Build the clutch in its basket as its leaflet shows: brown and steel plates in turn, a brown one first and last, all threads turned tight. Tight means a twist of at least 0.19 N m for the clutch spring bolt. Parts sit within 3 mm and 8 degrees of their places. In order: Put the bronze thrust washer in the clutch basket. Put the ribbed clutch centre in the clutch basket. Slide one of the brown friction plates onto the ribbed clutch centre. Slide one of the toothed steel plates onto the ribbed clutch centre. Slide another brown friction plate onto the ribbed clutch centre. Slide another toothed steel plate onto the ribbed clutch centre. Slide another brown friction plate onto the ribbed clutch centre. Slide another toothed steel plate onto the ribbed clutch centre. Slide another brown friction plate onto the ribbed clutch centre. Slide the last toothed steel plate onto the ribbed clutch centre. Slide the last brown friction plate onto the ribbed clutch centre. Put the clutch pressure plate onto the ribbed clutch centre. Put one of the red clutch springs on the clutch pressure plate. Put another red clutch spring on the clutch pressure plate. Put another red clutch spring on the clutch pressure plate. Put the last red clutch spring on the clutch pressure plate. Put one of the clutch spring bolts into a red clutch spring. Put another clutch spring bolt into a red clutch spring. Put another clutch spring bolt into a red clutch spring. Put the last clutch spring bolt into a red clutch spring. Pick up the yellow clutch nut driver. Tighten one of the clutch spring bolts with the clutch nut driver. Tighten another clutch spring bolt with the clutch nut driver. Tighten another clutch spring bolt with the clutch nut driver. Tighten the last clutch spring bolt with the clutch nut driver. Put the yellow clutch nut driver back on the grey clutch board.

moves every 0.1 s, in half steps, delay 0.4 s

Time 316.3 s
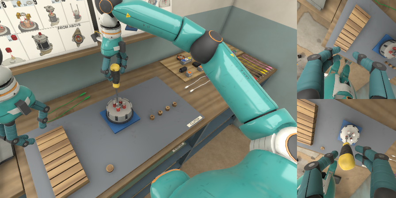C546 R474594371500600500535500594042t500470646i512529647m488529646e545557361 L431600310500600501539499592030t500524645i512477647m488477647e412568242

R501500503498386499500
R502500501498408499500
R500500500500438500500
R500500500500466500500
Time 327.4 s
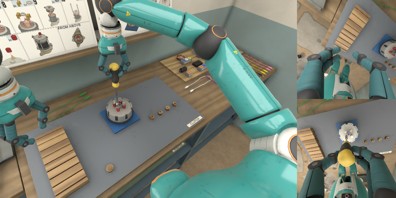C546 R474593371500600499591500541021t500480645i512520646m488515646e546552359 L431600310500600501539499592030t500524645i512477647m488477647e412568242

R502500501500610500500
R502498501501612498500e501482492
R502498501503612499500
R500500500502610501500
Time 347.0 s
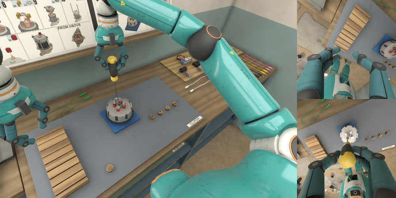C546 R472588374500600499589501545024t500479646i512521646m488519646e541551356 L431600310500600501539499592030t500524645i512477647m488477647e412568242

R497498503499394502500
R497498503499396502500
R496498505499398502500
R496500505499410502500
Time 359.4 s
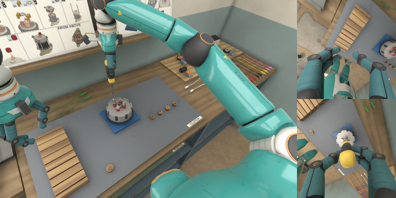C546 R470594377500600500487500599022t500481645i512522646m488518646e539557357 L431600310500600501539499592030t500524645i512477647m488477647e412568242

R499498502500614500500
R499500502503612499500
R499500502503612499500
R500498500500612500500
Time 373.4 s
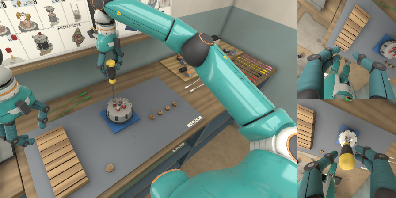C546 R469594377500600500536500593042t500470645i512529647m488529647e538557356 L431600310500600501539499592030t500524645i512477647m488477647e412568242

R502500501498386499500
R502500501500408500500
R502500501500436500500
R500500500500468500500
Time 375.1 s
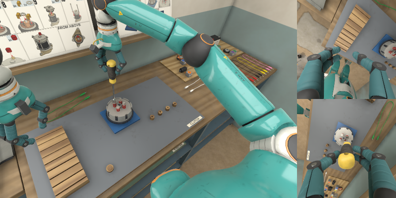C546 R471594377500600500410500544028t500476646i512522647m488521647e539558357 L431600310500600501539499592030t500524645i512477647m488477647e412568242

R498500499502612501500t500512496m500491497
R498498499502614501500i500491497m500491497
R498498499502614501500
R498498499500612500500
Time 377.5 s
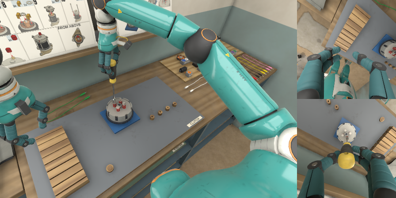C546 R470594378500600500458500409025t500478645i512521646m488519647e539553356 L431600310500600501539499592030t500524645i512477647m488477647e412568242

R501498498500560500500
R501498498500532500500
hold
hold
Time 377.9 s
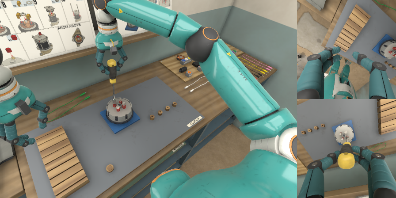C546 R470594378500600500405500469025t500478645i512521646m488519647e540552356 L431600310500600501539499592030t500524645i512477647m488477647e412568242

hold
hold
hold
R503496499
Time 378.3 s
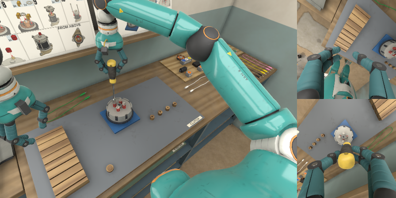C546 R470594378500600500400500497025t500478645i512521646m488519647e540552356 L431600310500600501539499592030t500524645i512477647m488477647e412568242

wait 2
R500498500
hold
R500498500501498498500t500506498i500496499m500495499
R500498500501492498500t500499500i500499500m500499500
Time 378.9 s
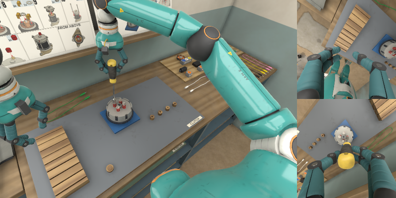C546 R471594378500600500400500497025t500478645i512521646m488519647e541551356 L431600310500600501539499592030t500524645i512477647m488477647e412568242

R500498500500476500500t500499500i500502500m500502500
R500500500500454500500t500498500i500503500m500503500
R499502502500428500500t500497500i500504500m500504500
R497500501500402500500t500494500i500506500m500508500
R497500501498388499500
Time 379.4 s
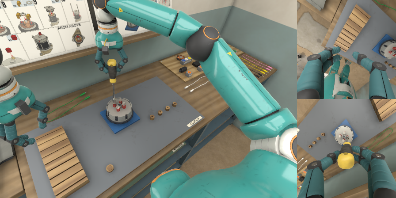C546 R471593378500600500400500492027t500476645i512521646m488519647e540551355 L431600310500600501539499592030t500524645i512477647m488477647e412568242

R497500501498382499500t500497500
R497500501500382500500
R499500502500382500500
R500500500500382500500
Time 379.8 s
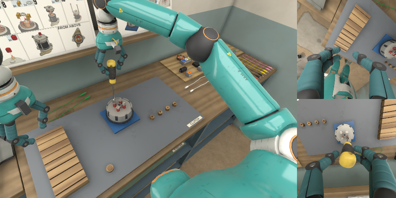C546 R470593378500600501423500437037t500472646i512527647m488526647e540552356 L431600310500600501539499592030t500524645i512477647m488477647e412568242

R498500499498382499500
R498500499498380499500
R498500499499382502500
R499500497499382502500
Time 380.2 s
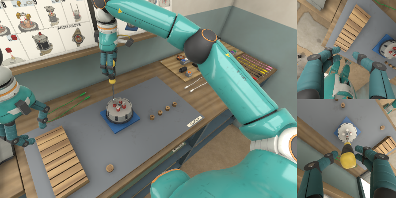C546 R470594378500600500500500400042t500470646i512529647m488529647e539554356 L431600310500600501539499592030t500524645i512477647m488477647e412568242

R498500499500380500500
R498500499500380500500
R499500497498382499500
R501500498498382499500
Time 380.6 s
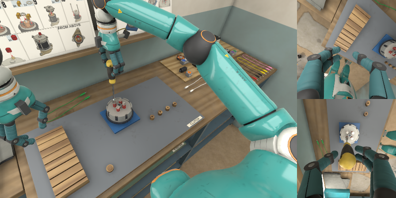C546 R470594378499600500577501437042t500470646i512529647m488529647e539555356 L431600310500600501539499592030t500524645i512477647m488477647e412568242

R501500498500382500500
R501500498500380500500
R503500499500380500500
R501500498498382499500
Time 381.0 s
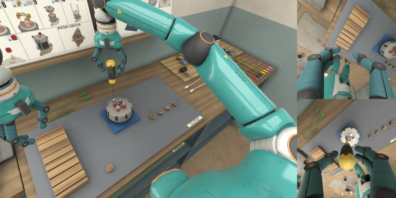C546 R470594377500600499598500520042t500470646i512529647m488529647e538556356 L431600310500600501539499592030t500524645i512477647m488477647e412568242

R503500499498382499500
R503500499497382501500
R502500501499382502500
R502500501500382500500
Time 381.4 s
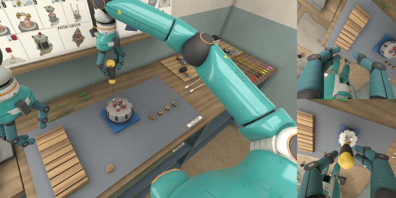C546 R470594377500600500546500589042t500470646i512529647m488529647e538556356 L431600310500600501539499592030t500524645i512477647m488477647e412568242

R502500501500380500500
R500500500498396499500
R499500502498424499500
R499500502500452500500
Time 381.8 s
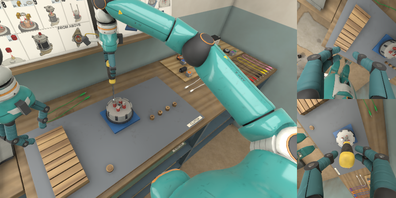C546 R470594377500600500461500592042t500470646i512529647m488529647e539557357 L431600310500600501539499592030t500524645i512477647m488477647e412568242

hold
R502500501500496500500
hold
hold
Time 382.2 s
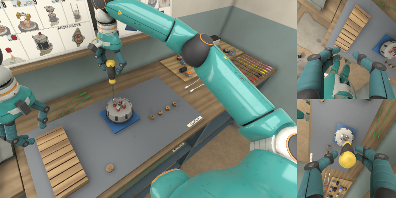C546 R470594377501600500411501546042t500470646i512529647m488529647e538558357 L431600310500600501539499592030t500524645i512477647m488477647e412568242

hold
hold
R498502499
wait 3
R501500498t500505500i500495500m500494500
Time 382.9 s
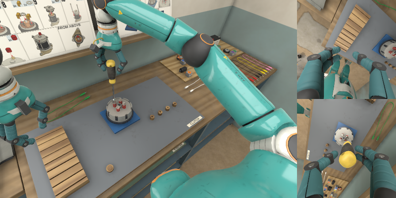C546 R471594377500600500409500542042t500470646i512529647m488529647e539558357 L431600310500600501539499592030t500524645i512477647m488477647e412568242

hold
R501500498499502502500t500505500i500495500m500494500
R500500500499506502500t500505500i500495500m500494500
R500500500500518500500t500505500i500495500m500494500
R500500500501534498500t500505500i500495500m500494500
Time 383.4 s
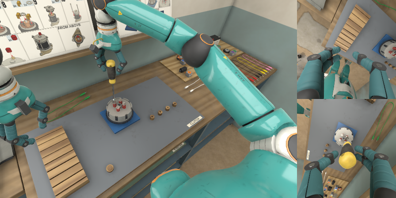C546 R470594377501600500409500542037t500472646i512527647m488526647e539558357 L431600310500600501539499592030t500524645i512477647m488477647e412568242

R500500500502562501500t500501500i500499500m500499500
R498500499502588501500t500509497i500494498m500493497
R500500500500600500500t500517493i500488496m500487495
R498500499500604500500t500522490i500484494m500483493
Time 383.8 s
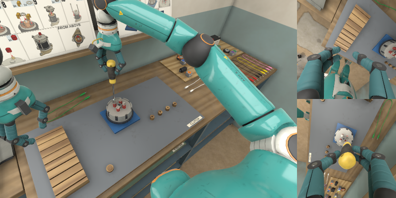C546 R470594377500600500414500551027t500477646i512522647m488520647e539558357 L431600310500600501539499592030t500524645i512477647m488477647e412568242

R498500499500604500500t500521491m500484494
R498500499500602500500i500483494m500483494
R498498499502602501500
R498500499503604499500
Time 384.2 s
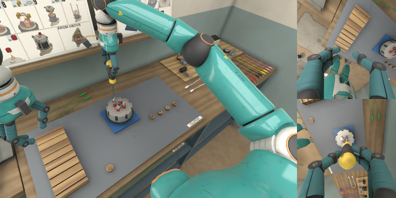C546 R470594377500600500462500593024t500479645i512521646m488519647e539558357 L431600310500600501539499592030t500524645i512477647m488477647e412568242

R500500500500602500500
R499498502500598500500
R499500502500580500500
R498500499500558500500
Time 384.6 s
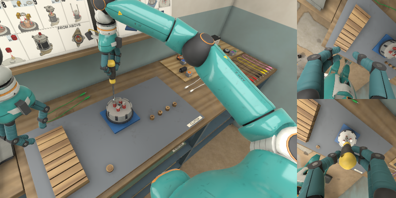C546 R470594377500600500537500593023t500480645i512520646m488519646e539557357 L431600310500600501539499592030t500524645i512477647m488477647e412568242

R500498500502548501500
R500498500502546501500
R499500502500546500500
R499500502500546500500
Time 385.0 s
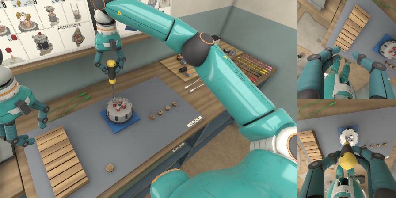C546 R470594377500600500586500551023t500480645i512520646m488519646e538557356 L431600310500600501539499592030t500524645i512477647m488477647e412568242

R500498500500546500500
R502498501500546500500
R502500501500546500500
R500500500500546500500
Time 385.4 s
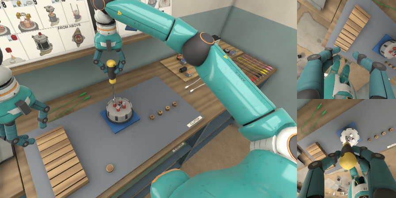C546 R469594377500600500598500519023t500480645i512520646m488519646e538556356 L431600310500600501539499592030t500524645i512477647m488477647e412568242

R500498500501546498500
R499498502501546498500
R500500500502546501500
R502500501502546501500
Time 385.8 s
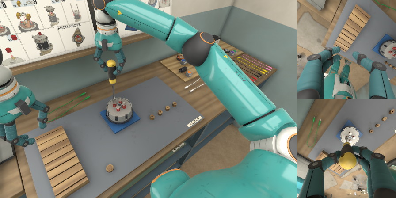C546 R470594377500600500599500484023t500480645i512520646m488519646e539556356 L431600310500600501539499592030t500524645i512477647m488477647e412568242

R502498501500546500500
R500498500500546500500
R500500500500546500500
R502500501500546500500
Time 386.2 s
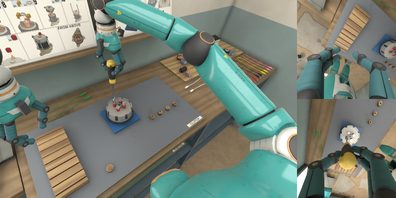C546 R469594377500600500587500451023t500480645i512520646m488519646e538556356 L431600310500600501539499592030t500524645i512477647m488477647e412568242

R502498501500548500500
R502498501500546500500
R500500500500534500500
R500500500500498500500
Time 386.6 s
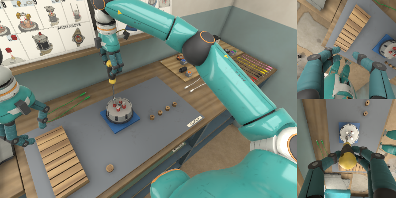C546 R470594378500600500566500425023t500480645i512520646m488519646e539556356 L431600310500600501539499592030t500524645i512477647m488477647e412568242

hold
hold
hold
hold
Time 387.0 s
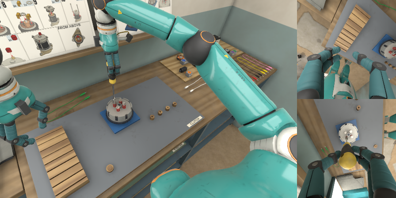C546 R470594378500600500544500410023t500480645i512520646m488519646e539555356 L431600310500600501539499592030t500524645i512477647m488477647e412568242

R500486500500498500500
R501474498500490500500t500518493i500485495m500486495
R503470497500466500500t500516494i500486495m500487495
R506468496501440503500t500515495i500487496m500488496
R510490498500418500500t500514495
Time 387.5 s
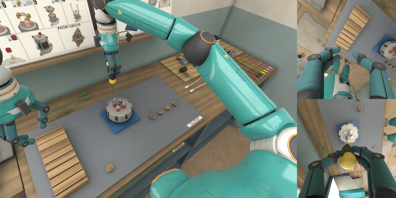C546 R470594378500600499549500413023t500480645i512520646m488518646e539555356 L431600310500600501539499592030t500524645i512477647m488477647e412568242

R511498500500406500500i500488496m500489496
R510500498498402499500t500514495
R511498496497400501500i500489496
R511498496499400502500t500513496m500490497
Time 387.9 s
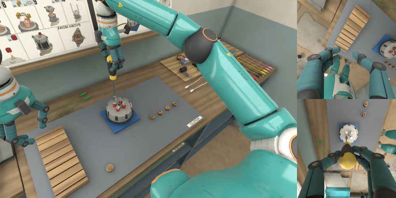C546 R471589377499600500575500433023t500479645i512520646m488519646e539553355 L431600310500600501539499592030t500524645i512477647m488477647e412567242

R510498498499400502500
R510498498500400500500e514492504
R512498499500400500500e515490505
R511496496499402502500e516496507
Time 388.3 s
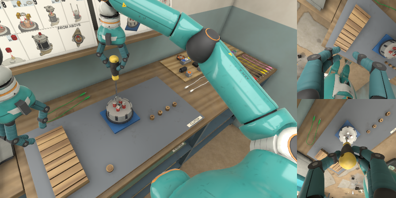C546 R473589377499600499600501501024t500479645i512520646m488519646e541554357 L431600310500600501539499592030t500524645i512477647m488477647e412568242

R511498496499402502500e514502508
R511498496499398502500e512502508
R512498499500400500500e516490503
R512500499500400500500e514492504
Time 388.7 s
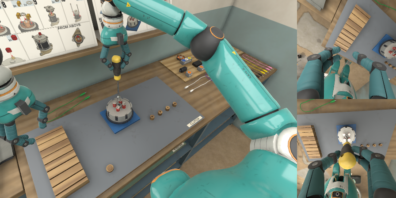C546 R475588376500600499573501568024t500479645i512520646m488519647e544553359 L431600310500600501539499592030t500524645i512477647m488477647e412568242

R511498496499400502500e513500506
R511496496499400502500
R510498498499400502500
R510502498500402500500
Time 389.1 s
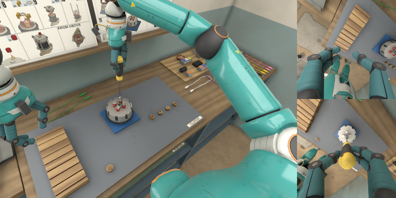C546 R478588376499600499507501600024t500479645i512520646m488519647e547552360 L431600310500600500539499592030t500524645i512477647m488477647e412568242

R510500498502410501500
R507500499502432501500
R504502500500460500500
R503502499498482499500
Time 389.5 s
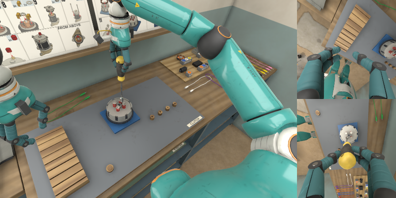C546 R480588375499600499437500578024t500479645i512520646m488519647e550553361 L431600310500600500539499592030t500524645i512477647m488477647e412567242

hold
R500500500500500500500
hold
hold
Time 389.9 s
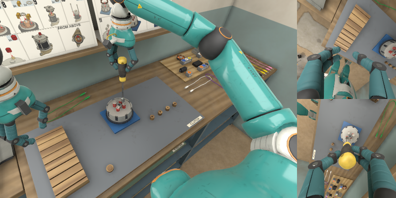C546 R481588375499600499410499544024t500479645i512520646m488519647e551554363 L431600310500600501539499592030t500524645i512477647m488477647e412567242

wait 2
R499500502502502501500
R499504502503508497500
R499510502503508497500
R497512501
R500510500500502500500
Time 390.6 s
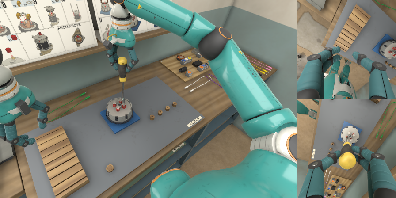C546 R481589375499600499410500543024t500479645i512520646m488519647e552554363 L431600310500600501539499592030t500524645i512477647m488477647e412567242

R500508500
R500506500
R500506500
R500508500500506500500
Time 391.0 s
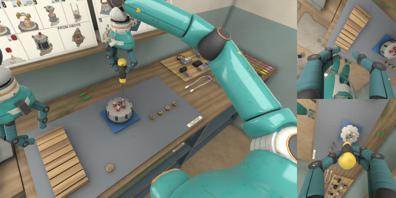C546 R481591375500600501412500547024t500479645i512520646m488519647e551555363 L431600310500600501539499592030t500524645i512477647m488477647e412567241

R500506500500516500500
R500506500501534498500
R500506500501554498500
R500506500500570500500
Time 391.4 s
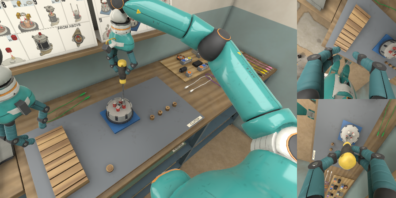C546 R481592375500600501412500548024t500479645i512520646m488518647e551555363 L431600310500600501539499592030t500524645i512477647m488477647e412567241

R500506500500582500500
R500506500500590500500
R498506499501590498500
R500504500501590498500
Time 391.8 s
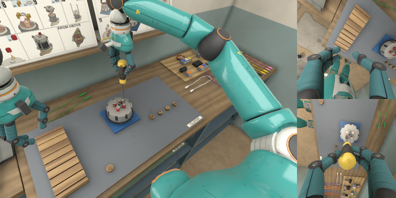C546 R481592375501600501430500572024t500479645i512520646m488518647e551555363 L431600310500600501539499592030t500524645i512477647m488477647e412567242

R498506499500590500500
R499506502500590500500
R499506502500590500500
R497506501501590498500
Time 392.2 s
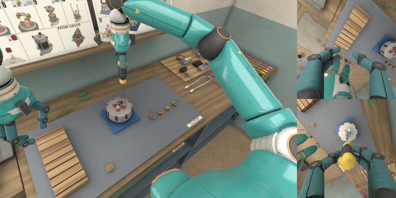C546 R481592375501600500488500599024t500479645i512520646m488518646e551554362 L431600310500600501539499592030t500524645i512477647m488477647e412567242

R497506501501590498500
R500506500500590500500
R499506502500590500500
R499506502501590498500
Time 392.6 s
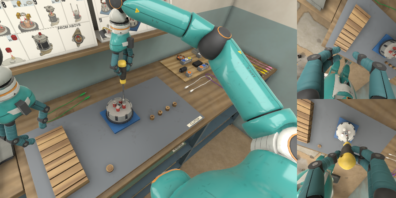C546 R480592375501600499552500585024t500479645i512520646m488518646e551554362 L431600310500600501539499592030t500524645i512477647m488477647e412567242

R499506502501590498500
R499506502500590500500
R501506503502590501500
R501506503500590500500
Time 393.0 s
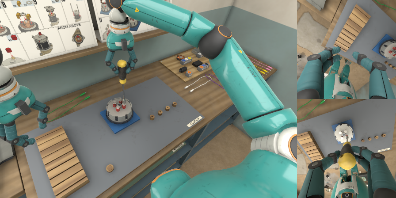C546 R480592375500600499593500536024t500479645i512520646m488518646e551553362 L431600310500600501539499592030t500524645i512477647m488477647e412567242

R501506503500590500500
R501506503501592498500
R499506502501590498500
R499506502500590500500i500490497m500491497
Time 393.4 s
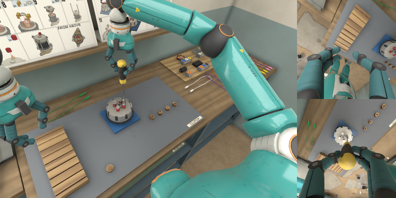C546 R480592375499600499596500470024t500479645i512520646m488518646e551552362 L431600310500600501539499592030t500524645i512477647m488477647e412567242

R502506501500590500500
R504506502501590498500
R501506503501590498500
R501506503500592500500
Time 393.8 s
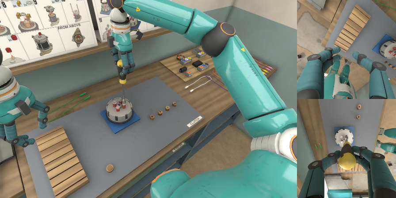C546 R480592376499600499557500418024t500479645i512520646m488518646e552550361 L431600310500600501539499592030t500524645i512477647m488477647e412567242

R502508501500590500500
R502508501500590500500
R502506501500590500500
R502506501500592500500
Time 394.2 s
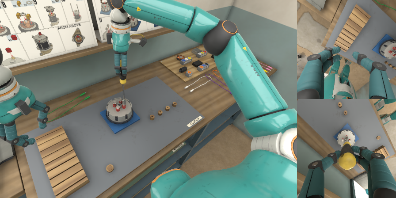C546 R480592376499600500494500400024t500479645i512520646m488518646e553549361 L431600310500600501539499592030t500524645i512477647m488477647e412567241

R503506499500592500500
R503506499500588500500
R500508500500576500500
R500508500498558499500
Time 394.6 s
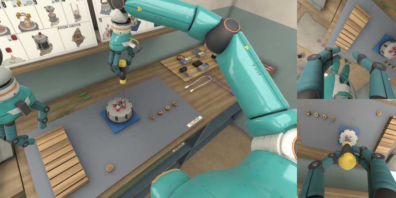C546 R481592376499600501433500425024t500479645i512520646m488518646e553547361 L431600310500600501539499592030t500524645i512477647m488477647e412567241

R500506500499534497500
R500506500501514498500
R500508500500504500500
hold
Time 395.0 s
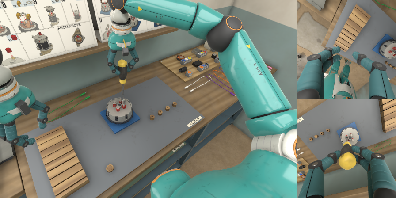C546 R481592376499600501403499475024t500479645i512520646m488518646e554545360 L431600310500600501539499592030t500524645i512477647m488477647e412567242

R500500500500500500500
R499492502500498500500
R499484502500492500500
R500478500500470500500
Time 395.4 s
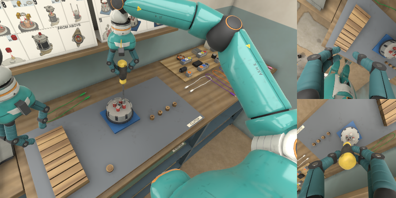C546 R481592375500600501401500486024t500479645i512520646m488518646e554545359 L431600310500600501539499592030t500524645i512477647m488477647e412567242

R501482498498442499500
R500492500499418497500
R499498502499404497500
R500500500498398499500
